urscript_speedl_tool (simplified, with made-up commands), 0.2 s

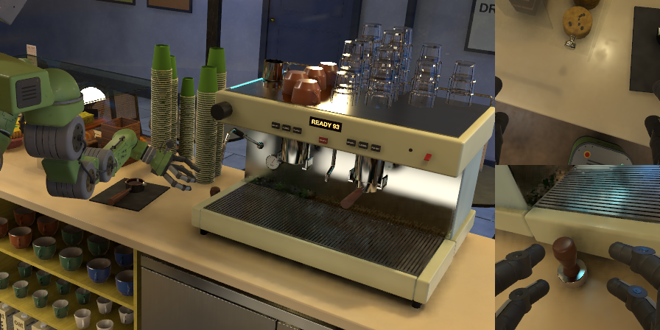R -143 771 1921, 90 44 -4, -11 13 -98, 55, tips 18 -35 146, 18 35 146, -18 35 146, -18 -35 146. L -653 647 1983, 13 88 45, 96 0 -28, 126, tips 18 74 147, 18 -74 147, -18 -74 147, -18 74 147. Camera 901, 2 35 94, 100 -6 0

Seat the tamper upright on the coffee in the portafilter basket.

right: speedl(in_tool([0.033, -0.040, 0.041, 0.32, 0.22, -0.47]), a=5)
right: rq_move(144)
right: set_thumb([0.000, 0.000, 0.000])
right: set_index([0.000, 0.000, 0.000])
right: set_middle([0.000, 0.000, 0.000])
right: set_ring([0.000, 0.000, 0.000])
left: speedl(in_tool([0.000, 0.000, 0.000, 0.00, 0.00, 0.00]), a=5)
left: rq_move(0)
left: set_thumb([0.000, 0.000, 0.000])
left: set_index([0.000, 0.000, 0.000])
left: set_middle([0.000, 0.000, 0.000])
left: set_ring([0.000, 0.000, 0.000])
